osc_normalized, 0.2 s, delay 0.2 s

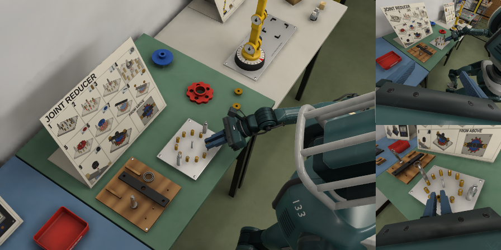R 377 -284 56, 77 31 -55, 37 -93 0, 10. L 368 266 321, 13 -85 -51, -99 -13 -4, 110. Base. Camera 303 569 1363, 10 -57 -82, -97 -24 4

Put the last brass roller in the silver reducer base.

[0.001, -0.002, -0.003, 0.000, 0.000, 0.000, 0.99, 0.000, 0.000, 0.000, 0.000, 0.000, 0.000, -1.00, 0.000, 0.000, 0.000]
